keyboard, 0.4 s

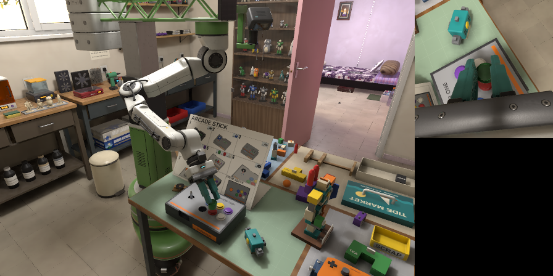R 12 561 693, 39 70 -60, -84 0 -54, 23. Base. Camera 686, 0 43 90, 100 1 0

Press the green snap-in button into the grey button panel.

> a31 f13 w25 i2 e12 j1 x23
